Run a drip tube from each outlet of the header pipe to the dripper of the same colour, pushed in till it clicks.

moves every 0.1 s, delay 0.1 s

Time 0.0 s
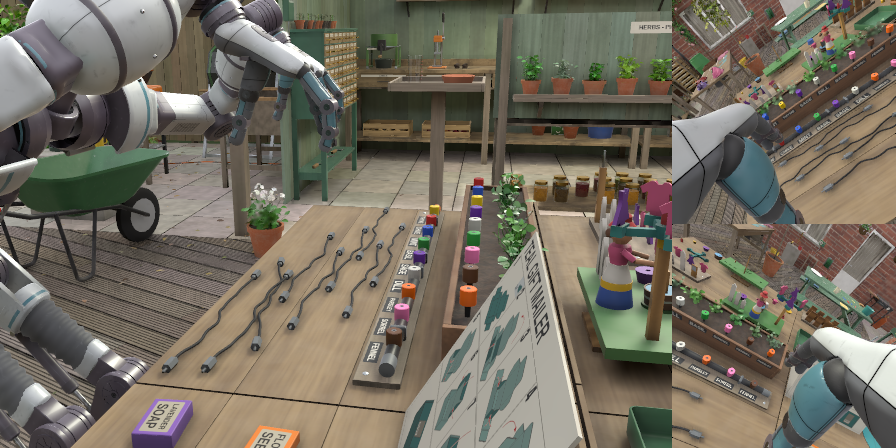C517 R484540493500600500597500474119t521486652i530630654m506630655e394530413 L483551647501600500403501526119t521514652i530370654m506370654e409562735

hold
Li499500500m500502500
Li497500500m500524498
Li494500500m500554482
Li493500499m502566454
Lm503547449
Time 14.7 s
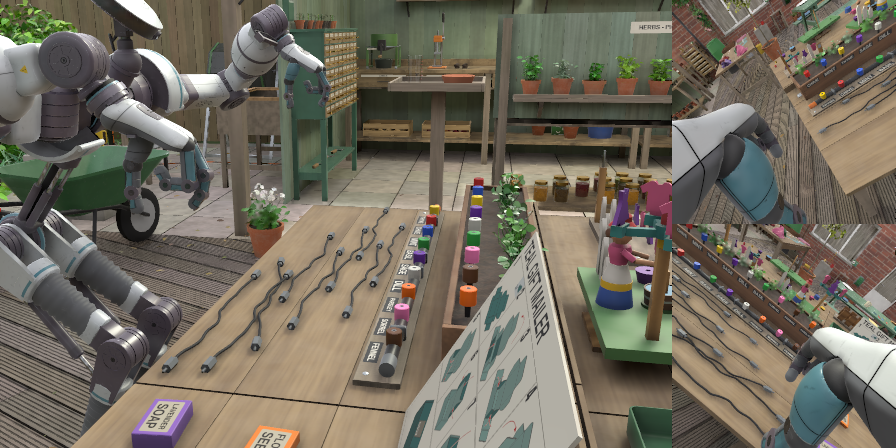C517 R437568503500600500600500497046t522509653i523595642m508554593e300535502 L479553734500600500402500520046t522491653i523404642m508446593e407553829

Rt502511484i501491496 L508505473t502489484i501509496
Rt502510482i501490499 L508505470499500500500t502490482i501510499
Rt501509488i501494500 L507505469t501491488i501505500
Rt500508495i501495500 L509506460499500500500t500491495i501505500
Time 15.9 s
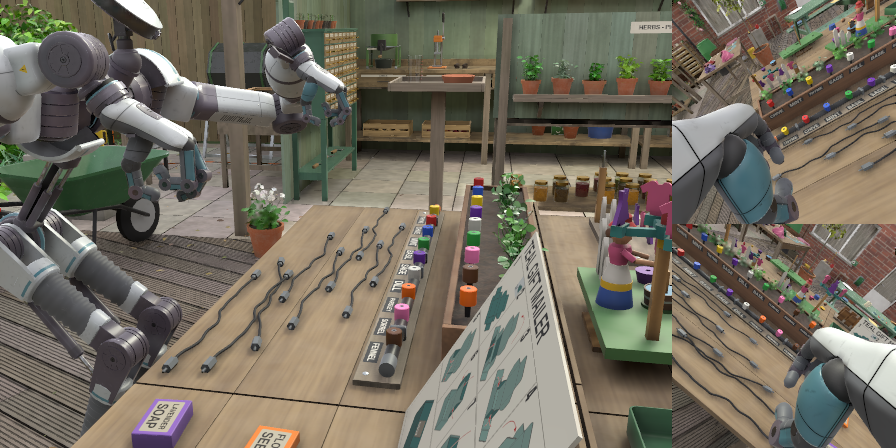C517 R437567503500600500600500497013t524534634i526580635m508554593e300535502 L494563678498600493402499519011t524465634i526421635m508446593e460568785

Rt501505497i501493497m500500498 L515515440496500500500t500499500i500498500m500500501
Rt500502500i500499500m500500501 L515516440496500500500i500497501
Rt500503499i500498499m500500499 L515517440i500499501e517509450
Rt500500501i500504501m500500501 L515518440497500500500e514507452
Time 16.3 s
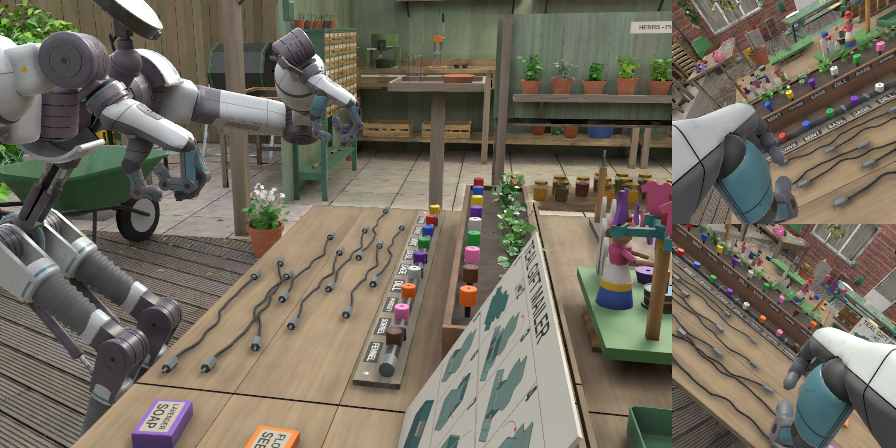C517 R437568503500600500600500497007t524538632i527576634m508554592e300535502 L501570651497599488402499519009t524463633i526421635m508446593e472573762

Ri500503501 L515518440496500500500e511503456
L515520441496499500500e509503457
L515521442496499499500e506506456
L515524442e504510455
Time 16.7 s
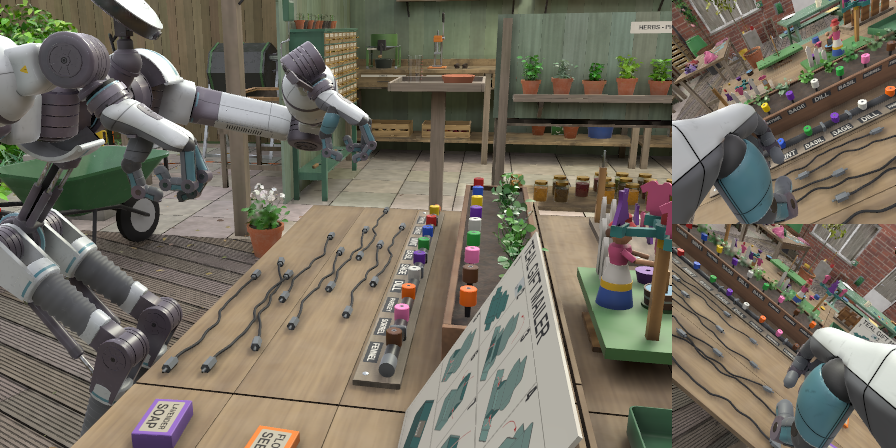C517 R437568503500600500600500497009t524538633i527579635m508554593e300535502 L509578622496599485402499518009t524463633i526421636m508446593e478575737

L515525442497500500500e501511455
L515528443496500500500e499512456
L515530445496499500500e497512458
L514534448e495513460
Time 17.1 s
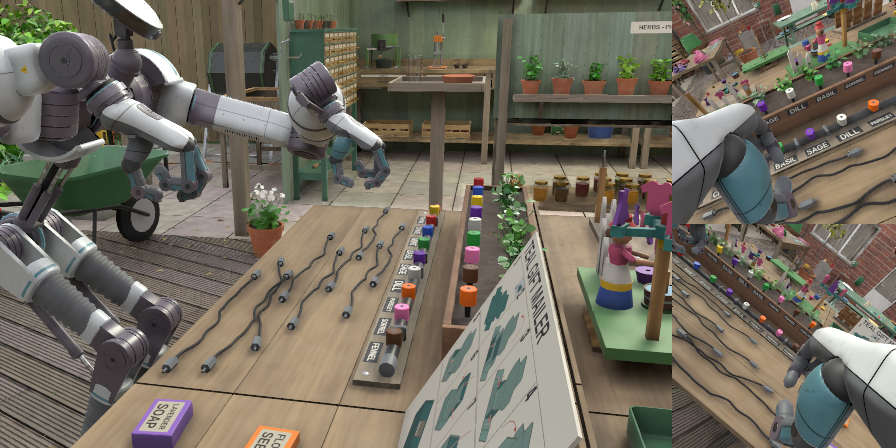C517 R437568503500600500600500497009t524538633i526580635m508554593e300535502 L515587600496598482402499518009t524463633i526421636m508446593e479577722

L513538451497500499500e492515462
L511539459497500499500e491516470
L509538469e491516477
L507531481e493514486
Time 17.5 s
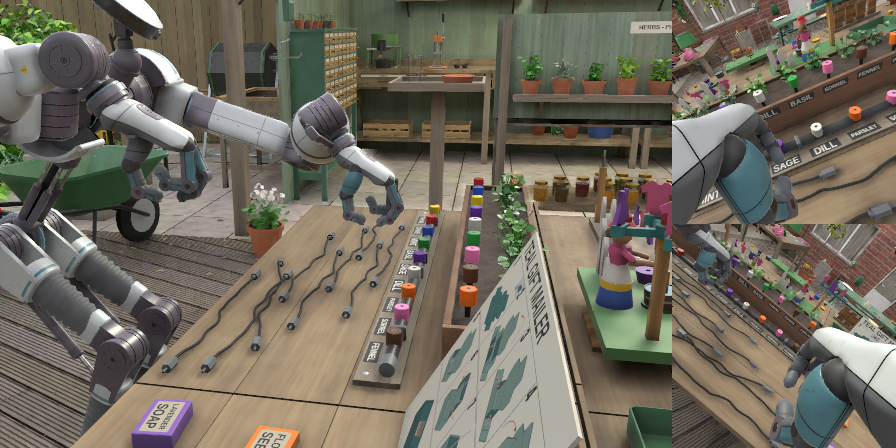C517 R437568503500600500600500497009t524538633i526580635m508554593e300535502 L521602579496598480402499518009t524463633i526421636m508446593e477582705

L505522489e495510493
L503511496
hold
hold
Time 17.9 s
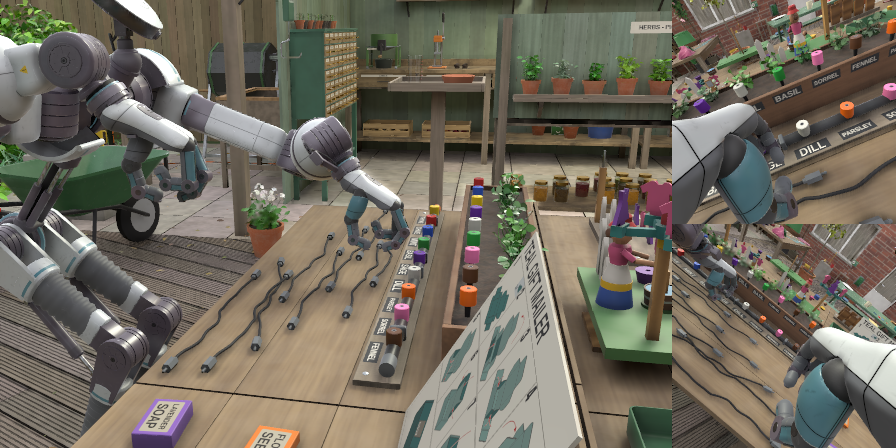C517 R437568503500600500600500497009t524538633i526580635m508554593e300535502 L523612573496598479402500518009t524463633i526421636m508446593e475586700

hold
L500504495t500501500
L498507490500501500500t500503500i500498500
L497512484500502500500
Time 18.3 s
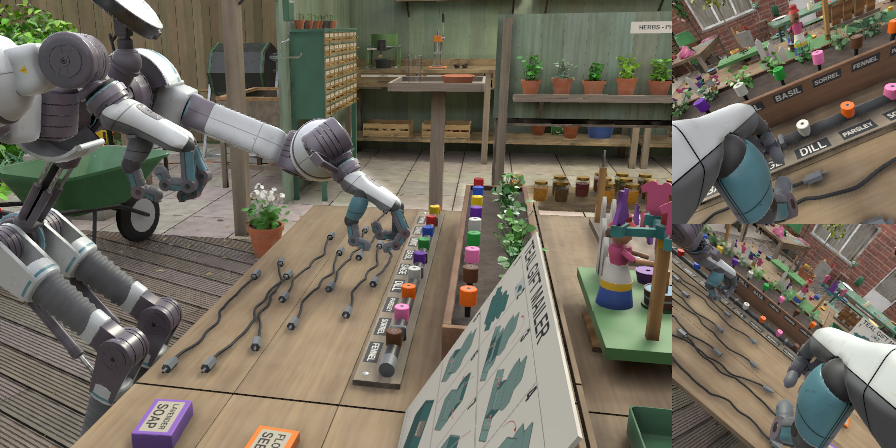C517 R437568503500600500600500497009t524538633i526580635m508554593e300535502 L523612573496598478402500517009t524463633i526421636m508446593e475586700

L496515481500503500500i499498500
L497519483500503500500
L498519488
L499516494
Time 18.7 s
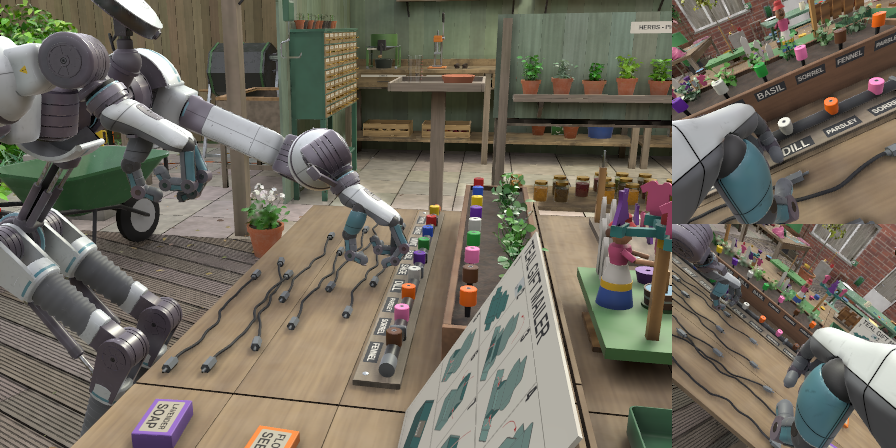C517 R437568503500600500600500497009t524538633i526580635m508554593e300535502 L522619565495598479402500521013t524466633i526418636m508446593e473589694

L499511498e499503500
L498507500
R500500500 L498504501
L497504501
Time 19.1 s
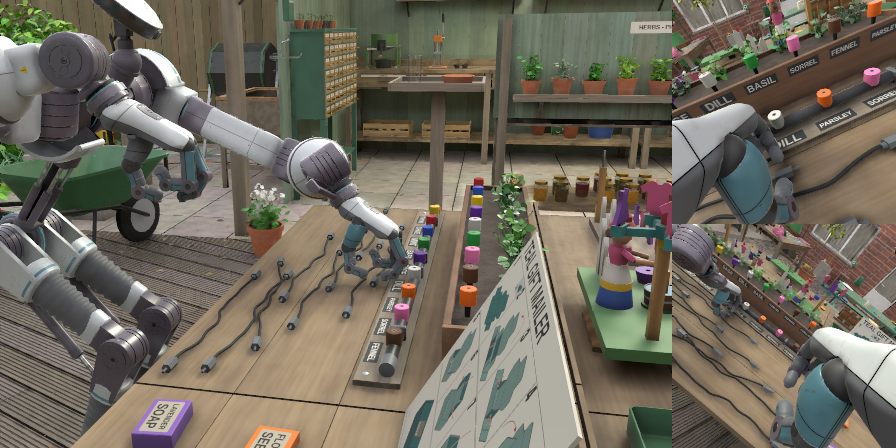C517 R437568503500600500600500497009t524538633i526580635m508554593e300535502 L521624564495598479402500522013t524466633i526418636m508446593e472591693

L497505501500501500500
L497506501500502500500
L497505501500503500500
L497505501
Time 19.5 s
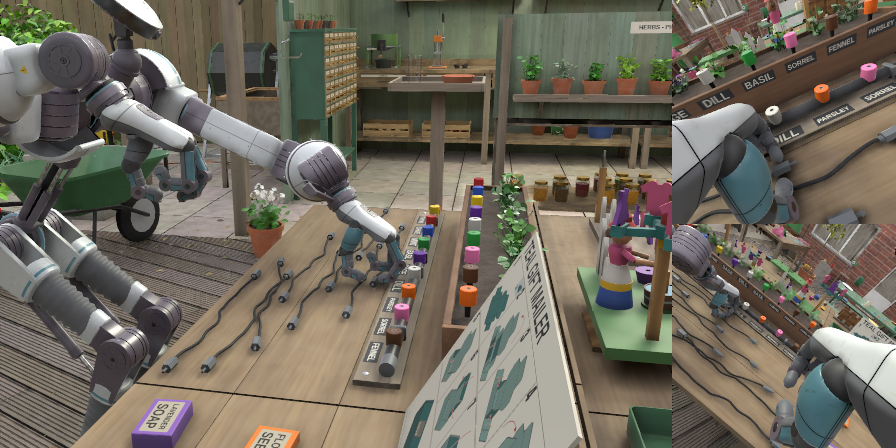C517 R437568503500600500600500497009t524538633i526580635m508554593e300535502 L520626564496598479403501523013t524466633i526417636m508446593e472592694

hold
Lt500497500i501504499
Lt500495500i501506499
Li501505500
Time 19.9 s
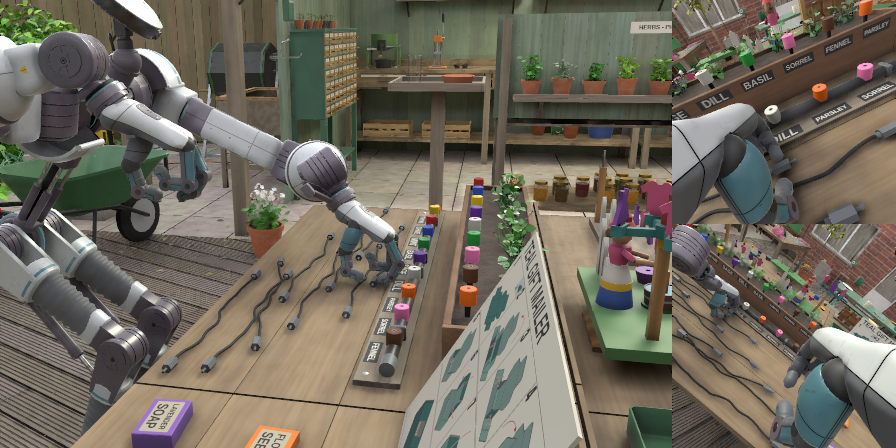C517 R437568503500600500600500497009t524538633i526580635m508554593e300535502 L519626564496598479403501525013t524465633i525417636m508446593e472592695

Lt500498500i500505500
Li500504500
Li500505500
Lt500499501i501505500
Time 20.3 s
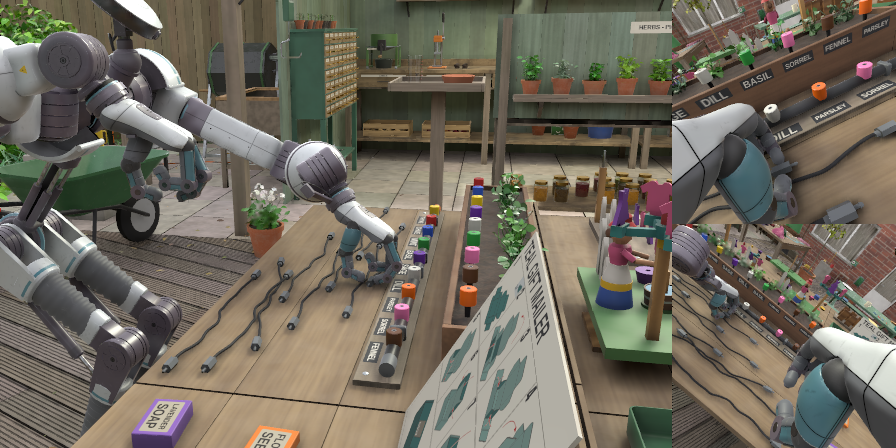C517 R437568503500600500600500497009t524538633i526580635m508554593e300535502 L519626564495598479403501525006t524461632i526424635m508446593e472592695

Lt500498501i501505500
Lt500497501i501505500
Lt500501501i500505500
Li500505500
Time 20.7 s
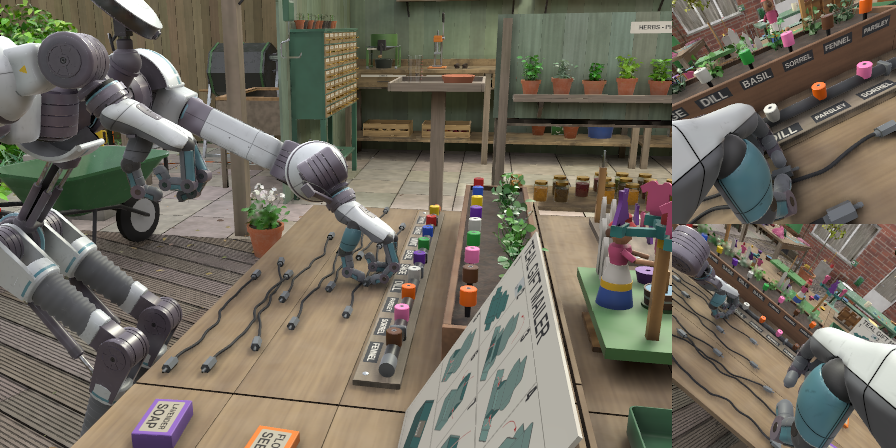C517 R437568503500600500600500497009t524538633i526580635m508554593e300535502 L519626564495598479403500525002t524460633i527429635m508446593e472592695

Lt500498500i500501499m500500499
Lt500495499i500503498m500500496
hold
Lm500500496
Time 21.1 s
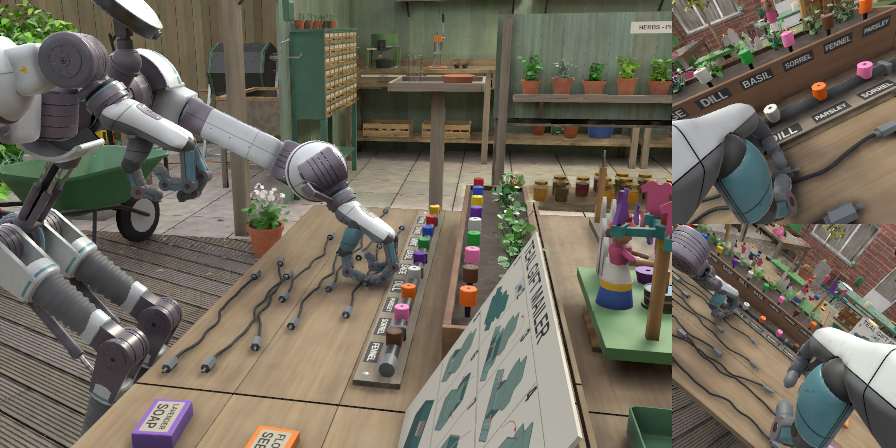C517 R437568503500600500600500497009t524538633i526580635m508554593e300535502 L519626564495598479403500525001t524460633i527431635m508446592e472592695

Lm500500496
Lm500500496
Lm500500496
hold
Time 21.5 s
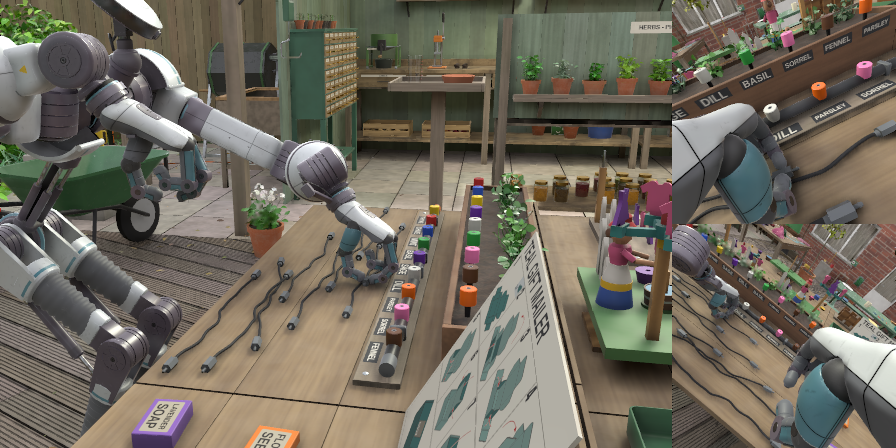C517 R437568503500600500600500497009t524538633i526580635m508554593e300535502 L519626564495598479403500525001t524460633i527431635m508445586e472592695

Lt501489496i502509495m500500498
Lt503479491i504518489
L501501499t504470484i506526481m500499498
L501498499m500499497
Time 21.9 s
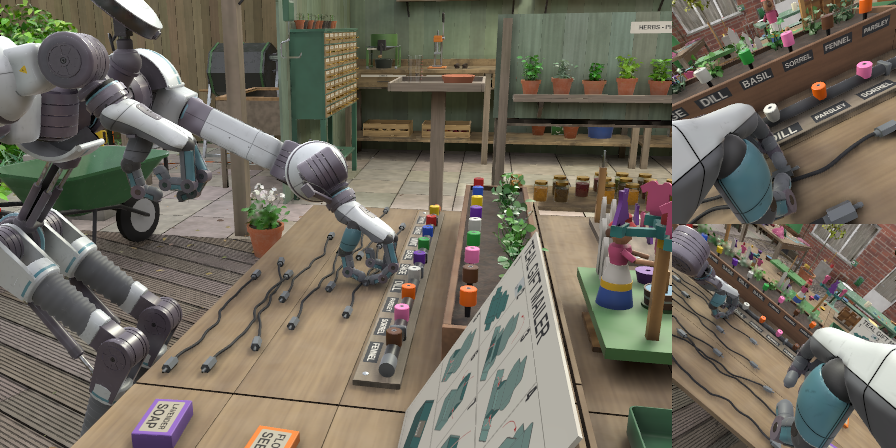C517 R437568503500600500600500497009t524538633i526580635m508554593e300535502 L519626564495598479403500525000t525458632i527431636m508445583e472592695

L500494499t504471483i507528480
L500488500t504471482m500500498
L500483500i507529478m500500498
L500483500
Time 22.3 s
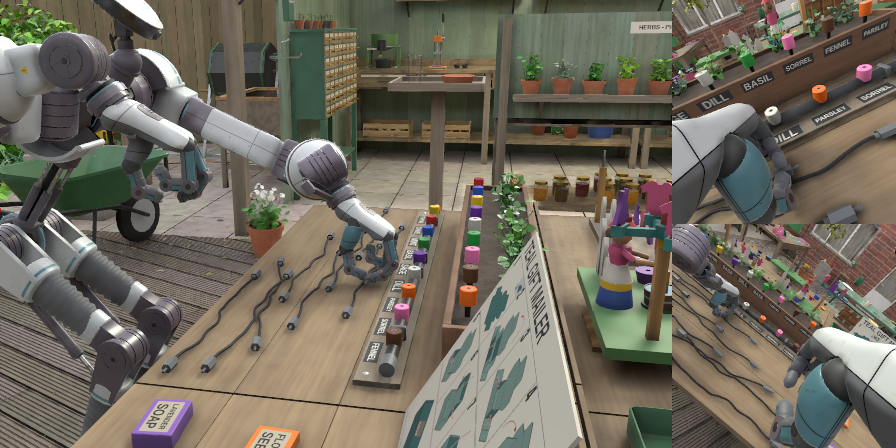C517 R437568503500600500600500497009t524538633i526580635m508554593e300535502 L519624564495598479403500525000t525457633i527431637m508444580e472591694

L500487500
L500492500e503493500
L500495500
hold
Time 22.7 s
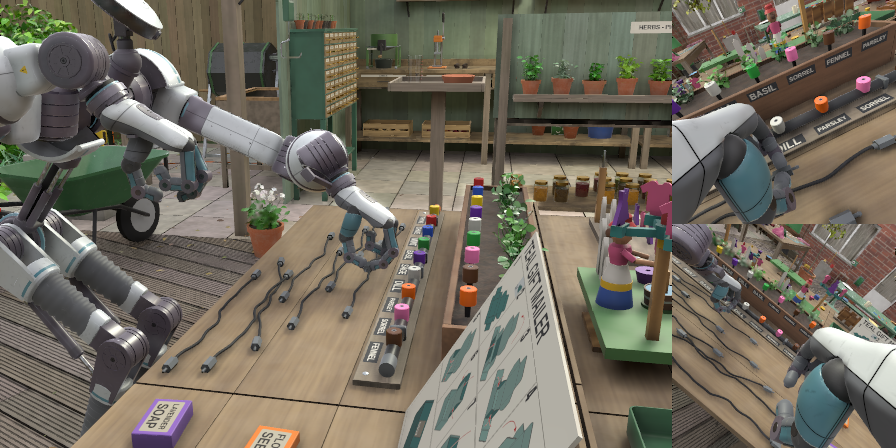C517 R437568503500600500600500497009t524538633i526580635m508554593e300535502 L519618564495598479403500525000t525457633i527431637m508444579e473589694

hold
hold
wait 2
L499493502501501500500
L498485505503502499500
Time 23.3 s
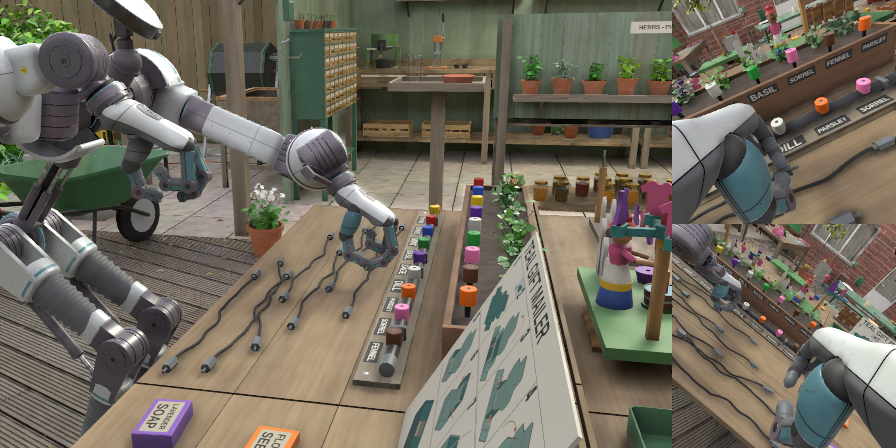C517 R437568503500600500600500497009t524538633i526580635m508554593e300535502 L519617565495598479403500525000t525457634i527431637m508444579e474587694

L498473510508505497500
L497465514514508496500
L499463520517510494500e513459499
L502468524519511492500
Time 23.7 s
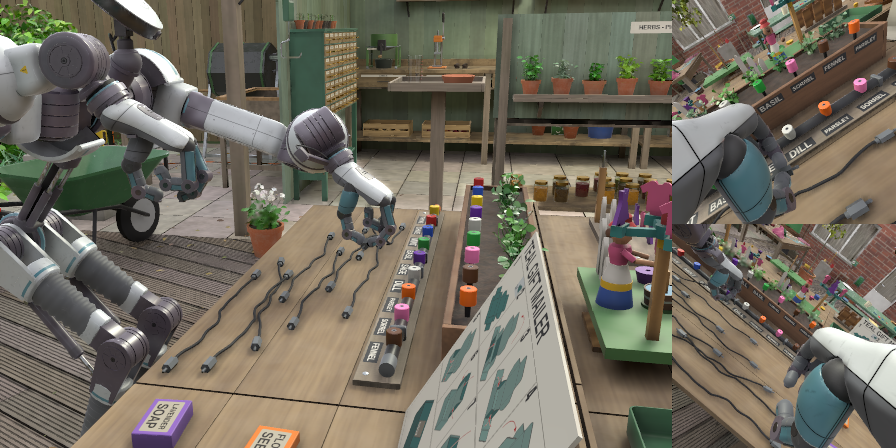C517 R437568503500600500600500497009t524538633i526580635m508554593e300535502 L518605570498600493406500533000t525457634i527431637m508444579e476580694

L505475529520512491500
L507482530520512491500
L509488531520511490500
L508492530519512488500e507474515
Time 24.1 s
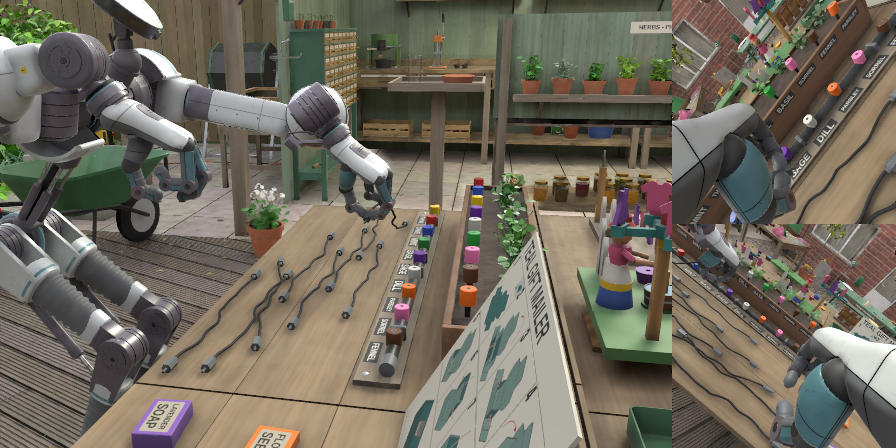C517 R437568503500600500600500497009t524538633i526580635m508554593e300535502 L521595585515596524414501551000t525457634i527431637m508444579e481563699

L509496531519512487500e507475518
L510498531518512487500
L510501531517512486500
L511502530516512485500
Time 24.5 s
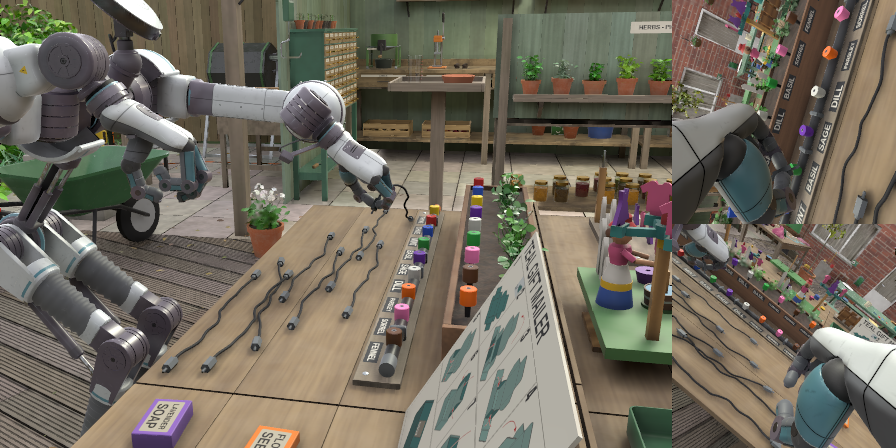C517 R437568503500600500600500497009t524538633i526580635m508554593e300536502 L526593599539581544425501566000t525457634i527431637m508444579e484554708

L513503531515512485500
L514503531515512484500e502485528
L517505531514512484500e501486530
L520505530513511483500e501489530
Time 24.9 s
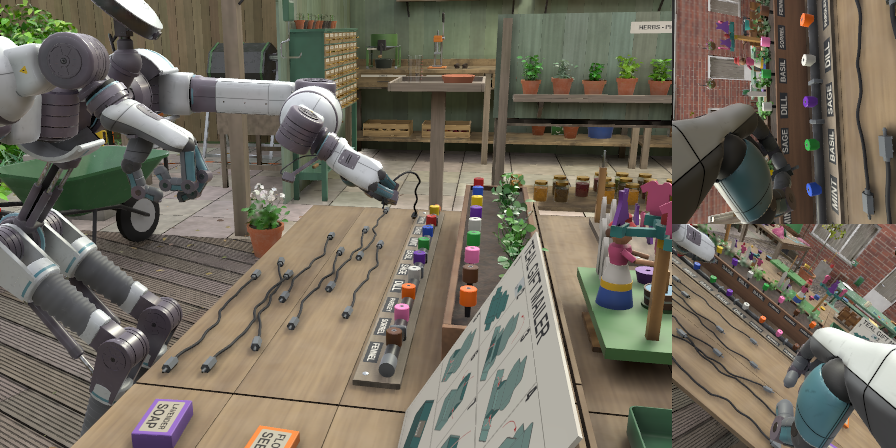C517 R437568503500600500600500497009t524538633i526580635m508554593e300535502 L531593611562561550436501577000t525457634i527431637m508444579e484550717

L526509527512511483500e500494529
L533511521511511483500e499497525
L538514514509511484500e498502519
L537519508507509486500e499507511
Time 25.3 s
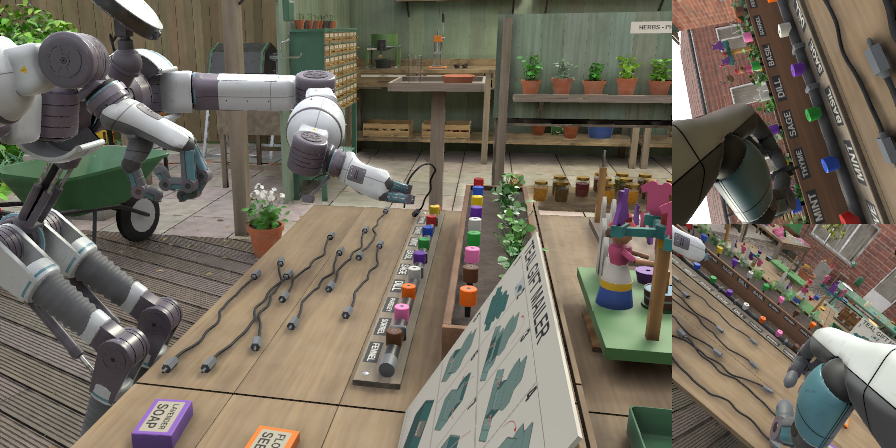C517 R437568503500600500600500497009t524538633i526580635m508554593e300535502 L547596622583531546452500587000t525457634i527431637m508444579e484547730

L531521504504506490500e499511505
L523522501502504495500e499513501
L514516500501502498500e500507498
L506512500
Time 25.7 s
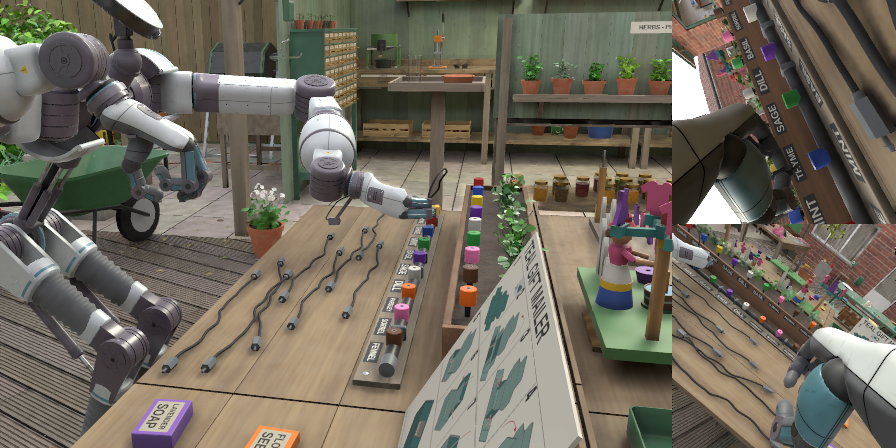C517 R437568503500600500600500497009t524538633i526580635m508554593e300535502 L557603624588521542457500590000t525457634i527431637m508444579e483551731

L502506500
hold
hold
hold
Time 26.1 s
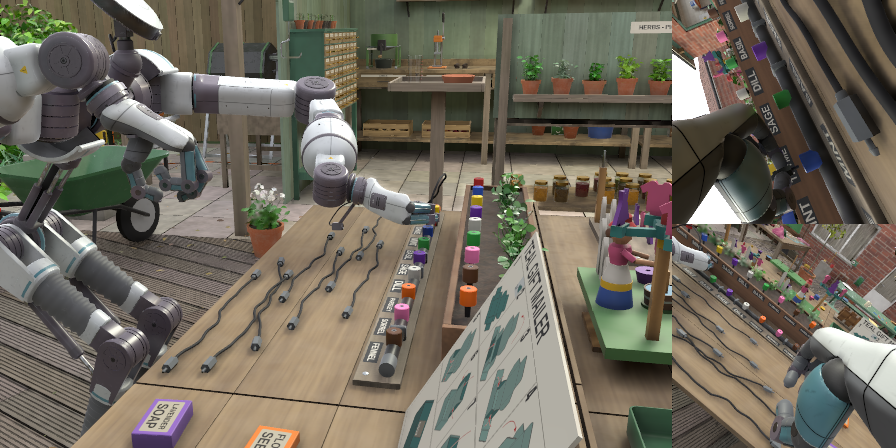C517 R437568503500600500600500497009t524538633i526580635m508554593e300536502 L558606624588521542457500590000t525457634i527431637m508444579e483552730

hold
hold
hold
hold
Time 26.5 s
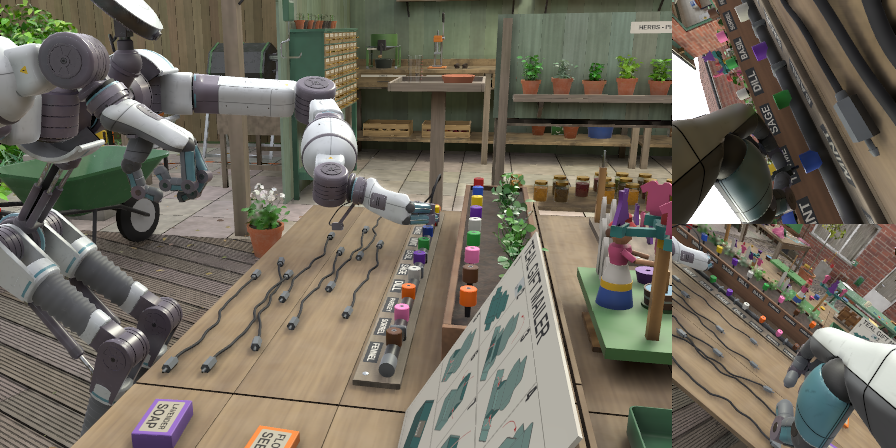C517 R437568503500600500600500497009t524538633i526580635m508554593e300536502 L558606624588521542457500590000t525457634i527431637m508444579e483552730

hold
hold
hold
hold
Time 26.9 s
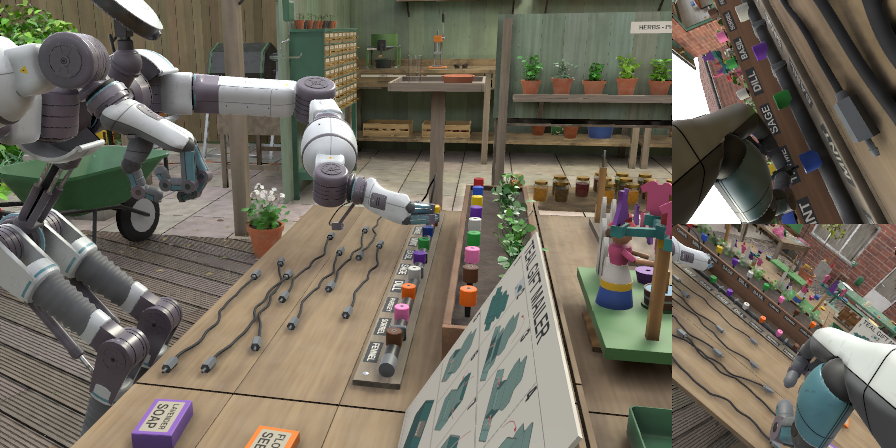C517 R437568503500600500600500497009t524538633i526580635m508554593e300536502 L558606624588521542457500590000t525457634i527431637m508444579e483552730

hold
hold
hold
hold
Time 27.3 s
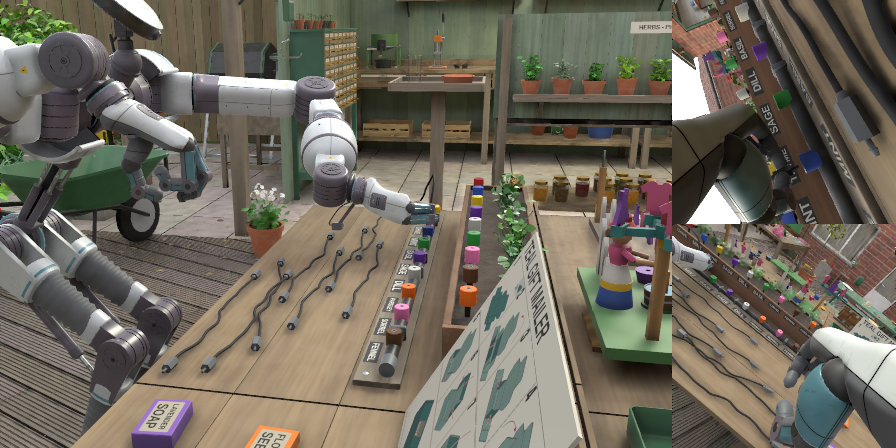C517 R437568503500600500600500497009t524538633i526580635m508554593e300536502 L558606624588521542457500590000t525457634i527431637m508444579e483552730

hold
hold
hold
hold
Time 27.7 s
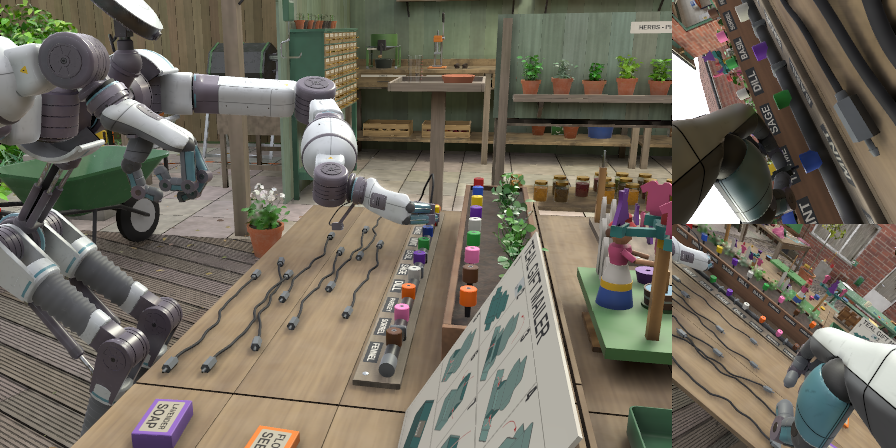C517 R437568503500600500600500497009t524538633i526580635m508554593e300536502 L558606624588521542457500590000t525457634i527431637m508444579e483552730

hold
hold
hold
hold
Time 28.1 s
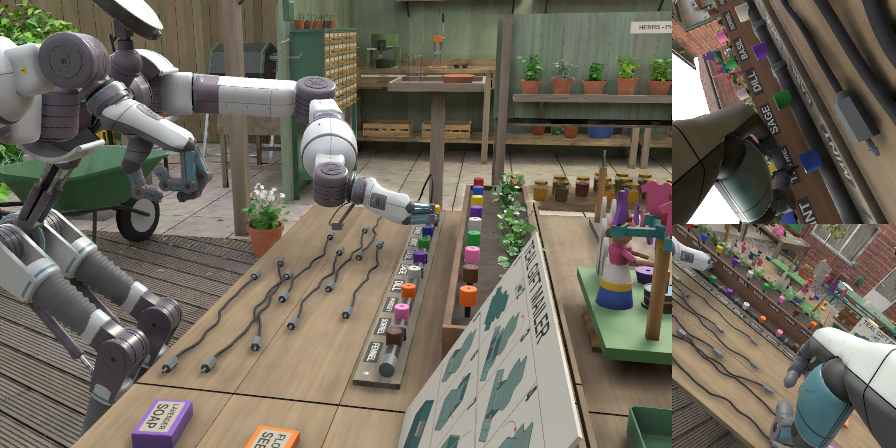C517 R437568503500600500600500497009t524538633i526580635m508554593e300536502 L558606624588521542457500590000t525457634i527431637m508444579e483552730

hold
hold
hold
hold
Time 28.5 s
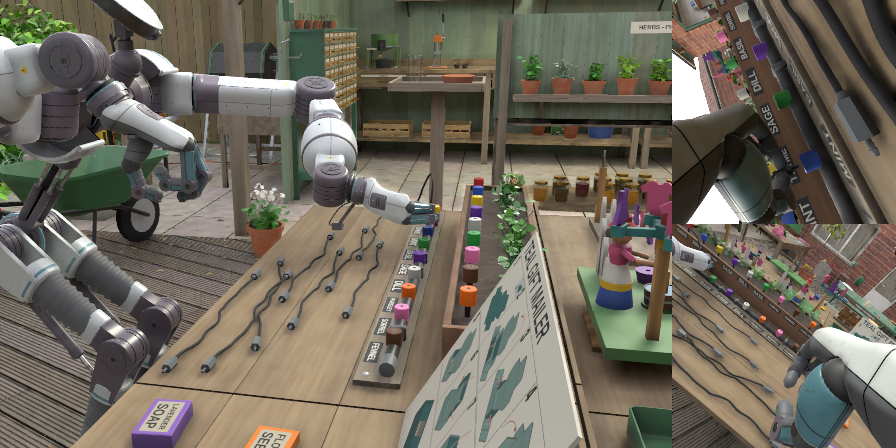C517 R437568503500600500600500497009t524538633i526580635m508554593e300536502 L558606624588521542457500590000t525457634i527431637m508444579e483552730

hold
hold
hold
hold
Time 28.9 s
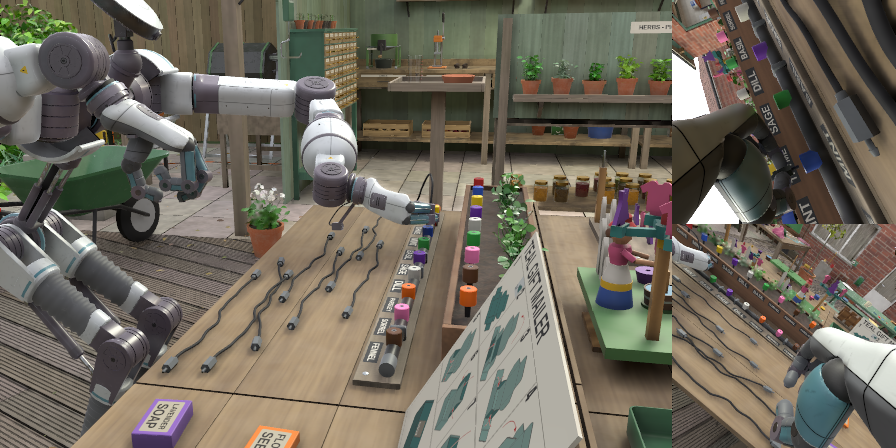C517 R437568503500600500600500497009t524538633i526580635m508554593e300536502 L558606624588521542457500590000t525457634i527431637m508444579e483552730

hold
hold
hold
hold
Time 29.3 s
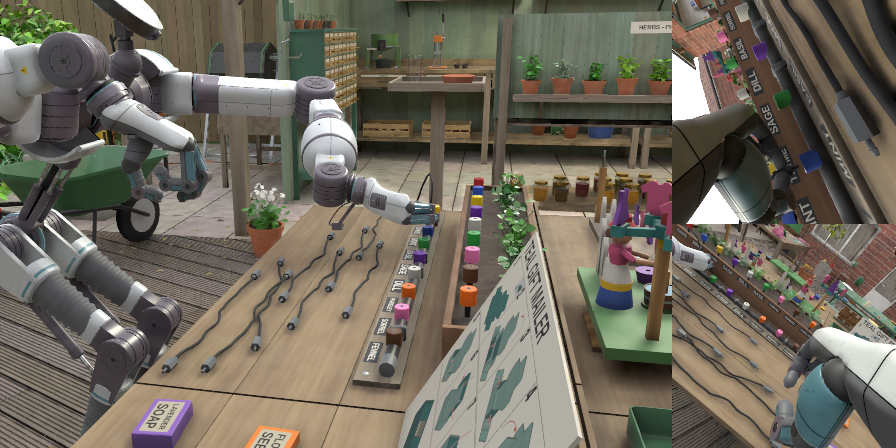C517 R437568503500600500600500497009t524538633i526580635m508554593e300536502 L558606624588521542457500590000t525457634i527431637m508444579e483552730

hold
hold
L498501500
L497502499
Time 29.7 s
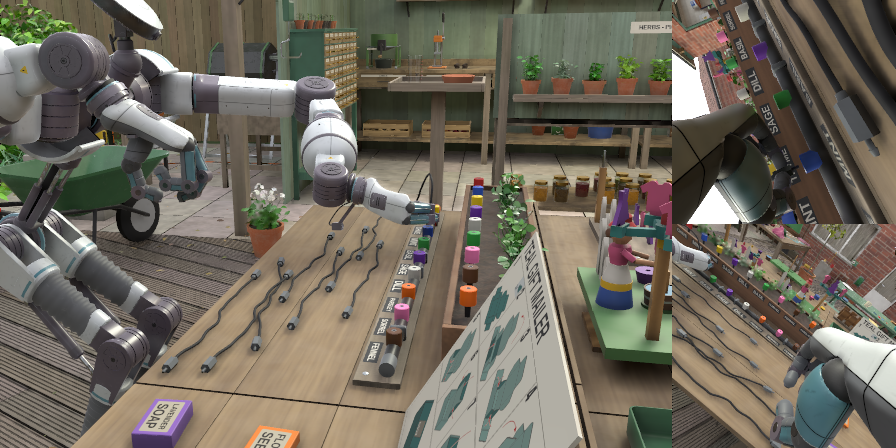C517 R437568503500600500600500497009t524538633i526580635m508554593e300536502 L558606624588521542457500590000t525457634i527431637m508444579e483552730

L497503499
L499503500
L500503500
L499503500
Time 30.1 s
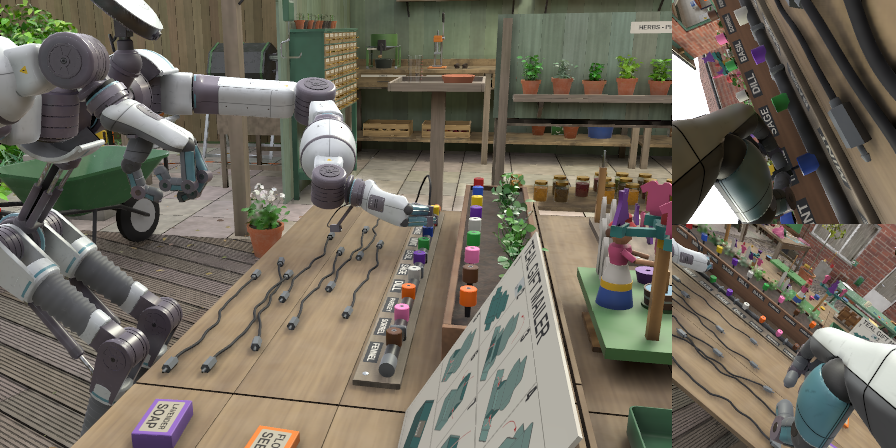C517 R437568503500600500600500497009t524538633i526580635m508554593e300536502 L557607624588521542457500590000t525457634i527431637m508444579e483553730

L497502500
L495502501
L494503501
L495502500
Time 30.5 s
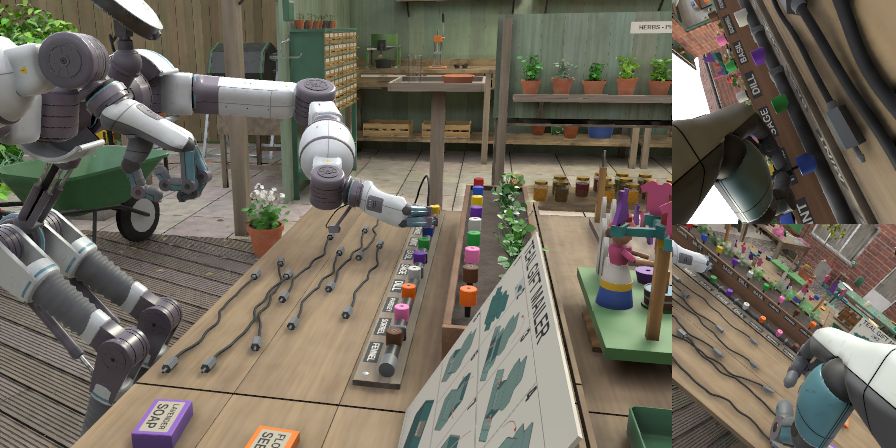C517 R437568503500600500600500497009t524538633i526580635m508554593e300536502 L555607624588520542457501590000t525457634i527431637m508444579e483554731

L497502500500500500500
L498503500
L500504499
L502505499
